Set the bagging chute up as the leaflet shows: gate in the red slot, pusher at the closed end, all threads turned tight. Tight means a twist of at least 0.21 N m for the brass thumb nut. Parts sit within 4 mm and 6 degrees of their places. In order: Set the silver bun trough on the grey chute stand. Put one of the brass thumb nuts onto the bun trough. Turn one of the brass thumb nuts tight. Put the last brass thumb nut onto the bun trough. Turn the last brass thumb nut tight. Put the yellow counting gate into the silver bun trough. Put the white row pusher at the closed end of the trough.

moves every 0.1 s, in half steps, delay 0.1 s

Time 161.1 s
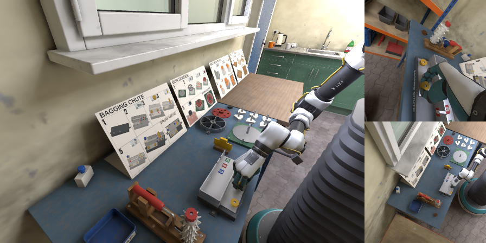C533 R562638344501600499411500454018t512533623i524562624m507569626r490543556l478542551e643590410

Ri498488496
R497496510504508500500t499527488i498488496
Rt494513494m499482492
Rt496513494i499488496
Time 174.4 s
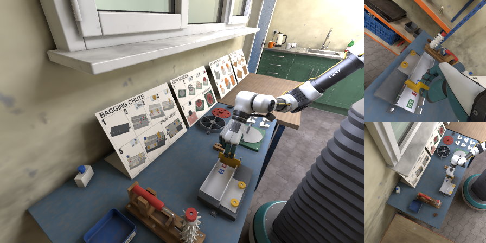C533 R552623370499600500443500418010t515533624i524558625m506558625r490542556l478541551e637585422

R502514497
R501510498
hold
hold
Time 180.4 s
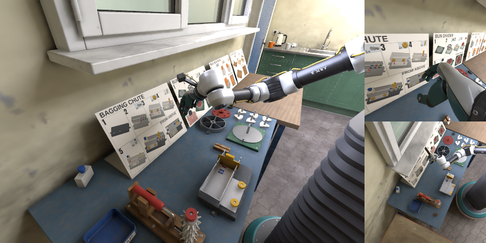C533 R501598408466594496490500599042t515518624i524575625m507576626r490540566l478540559e595569409

B551513505
B553513505
B553513504
B553513504
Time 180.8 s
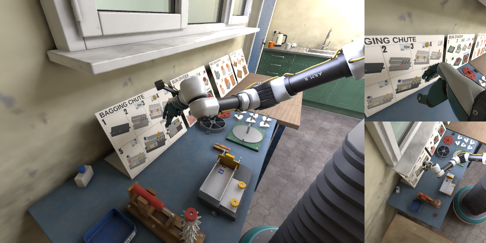C533 R484598388466594496489500599042t515518624i524575625m507576626r490540566l478540559e578569391

B553513505
B553513505
B552513505
B550512504
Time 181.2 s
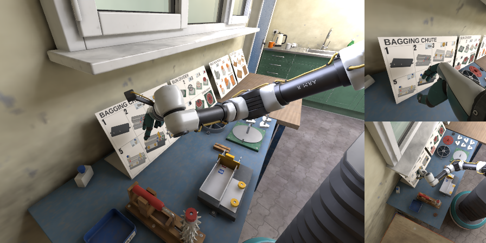C533 R466598368467594495487500599042t515518624i524575625m507576626r490540566l478540559e561569372

B549512504
B549512504
B546511504
B545511504
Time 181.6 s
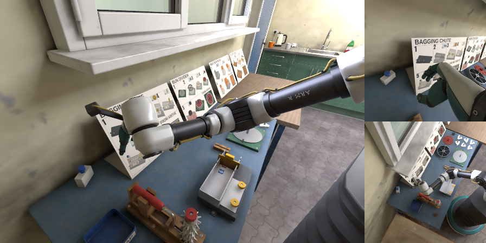C533 R450598349467594495486500599042t515518624i524575625m507576626r490540566l478540559e545569355

B540510504
B538509503
B535509503
B532508503
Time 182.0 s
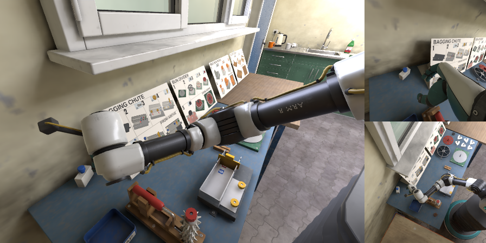C533 R436598332467594495485500599042t515518624i524575625m507576626r490540566l478540559e529568337

B528507503
B524506502
B521505502
B517504501
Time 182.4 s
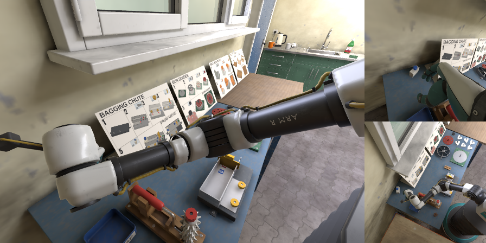C533 R428598322467594495484500599042t515518624i524575625m507576626r490540566l478540559e523568329

B513503501
B508502501
hold
hold
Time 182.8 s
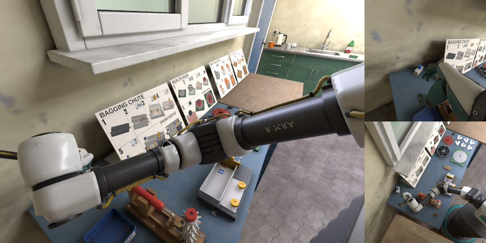C533 R424598317467594494484500599042t515518624i524575625m507576626r490540566l478540559e519568324

hold
R503502499
R500516496e499518497
R500532496e499534502
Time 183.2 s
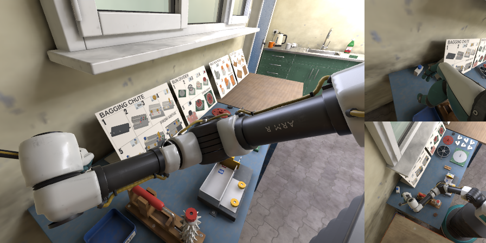C533 R424598317467594494484500599042t515518624i524575625m507576626r490540566l478540559e519569324

R502550497e499548502
R501550498e499548502
R502544501e499544502
R503538499e497538505
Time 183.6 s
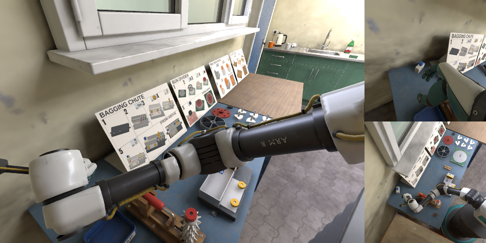C533 R424609317467594494484500599042t515518624i524575625m507576626r490540566l478540559e519578324

R503534499e497536505
R501526498e495532509
R501508498e494518510
hold
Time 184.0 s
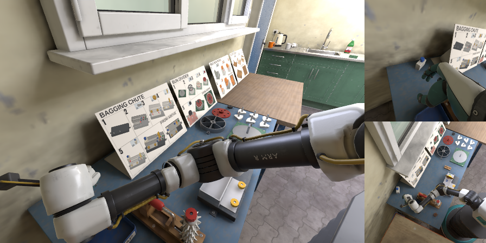C533 R424617317467594494484500599042t515518624i524575625m507576626r490540566l478540559e519586325

hold
hold
hold
R492502523
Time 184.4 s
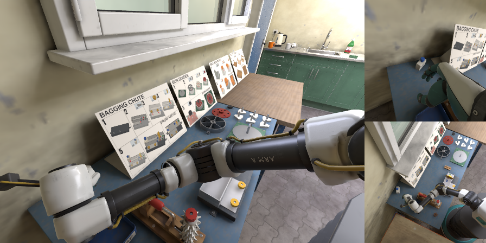C533 R424617317467594494484500599042t515518624i524575625m507576626r490540566l478540559e518586326

R480506548501500498500
R471508564
R468508569499500497500
R469508572499502497500
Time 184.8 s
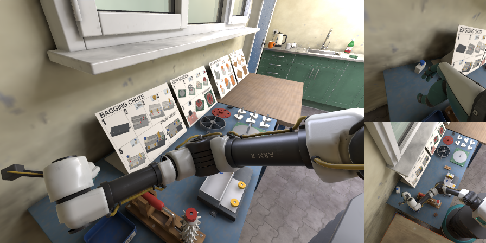C533 R419619327468595494484500599042t515518624i524575625m507576626r490540566l478540559e516581329

R469506572501502498500
R469508572
R470506570503500499500
R468508574
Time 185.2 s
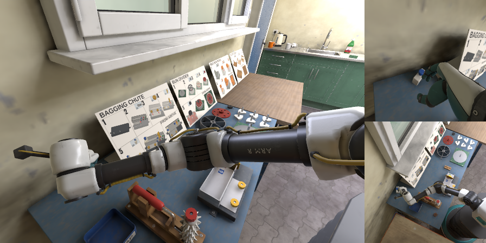C533 R413621341470595494484501599042t515518624i524575625m507576626r490540566l478540559e513579328

R469510568501500498500
R480522548501502498500
R490534526
R498536508
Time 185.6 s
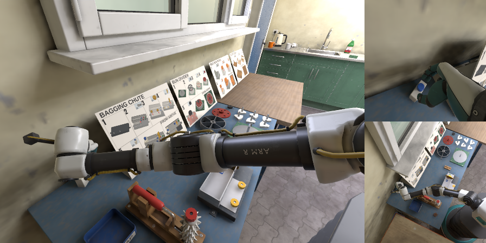C533 R406624355471596494485501599042t515518624i524575625m507576626r490540566l478540559e506577320

R503528499
R505516496
R506508497
R505502498
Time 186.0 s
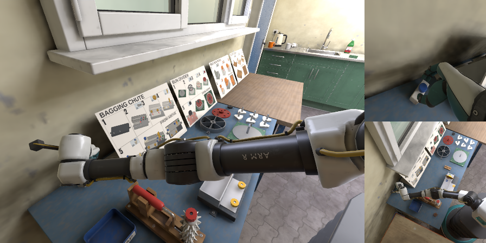C533 R405631356471596495485501599042t515518624i524575625m507576626r490540566l478540559e503577315

hold
hold
hold
hold
hold
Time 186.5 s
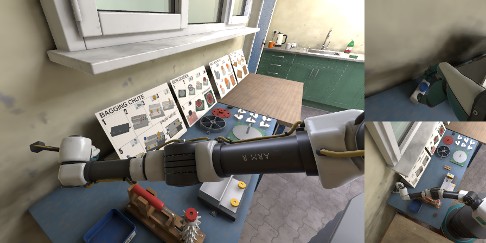C533 R405632356471596495485500599042t515518624i524575625m507576626r490540566l478540559e503577314

R506492497
hold
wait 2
Rt500506500i499494500m500494500
R505494498t500512500i499488500m500488500
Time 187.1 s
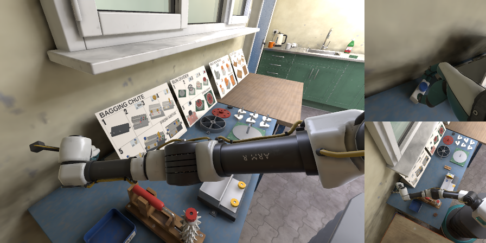C533 R406631356471596495485500599041t515519624i524575625m507575626r490540566l478540559e504578315

Rt500511500i500488500m500487500
Rt500509500i500494500m500494500
Rt500499500i500499500
Rt501505498i499497499m499497498r500500499
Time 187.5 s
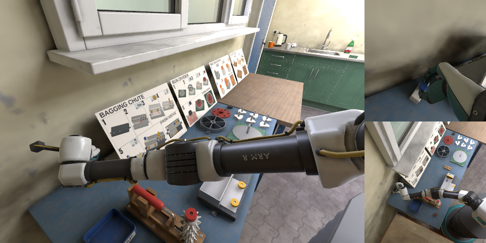C533 R406631356471596495485500599021t515528625i524564626m507564626r490540566l478540559e504578315

Rt501512496i499494498m499493497r500500497l501500497
Rt502516495i499493497m499492496
R505492498m500493497r500500497
R505472498t501516496i499492498m500492497r500500497l500500498
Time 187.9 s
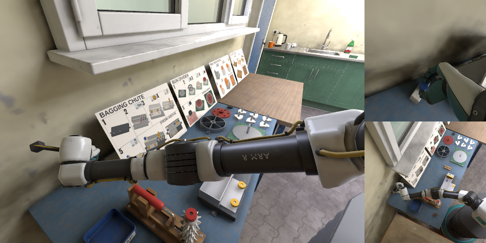C533 R406631356471596495485500599018t515530624i523562625m506563625r490540563l479540556e504578315

R505446496500498500500l500500498
R504424481500492500500r500500497l500501498
R501414462500484500500r500500497l501501498
R498414437500476500500
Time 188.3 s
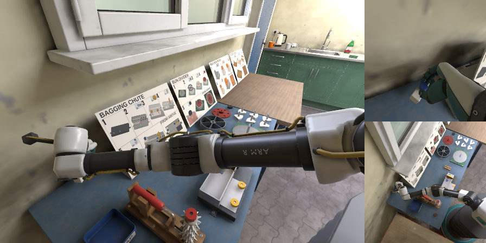C533 R405618352471596494480500598018t515530624i524562625m506563625r490540559l479540554e507575323

R497420418501468498500t501515495m500491497r500501498l500501498
R497424411501466498500
R495426415498466499500
R495436426498470499500r500501499l500501499
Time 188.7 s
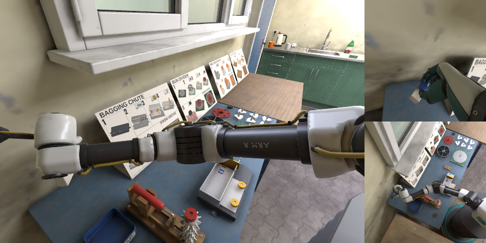C533 R405605337473596489461499592018t515530624i524562625m506563625r490541558l479541552e508573328

R496450445498478499500
R500470468500488500500
Rr499501499
hold
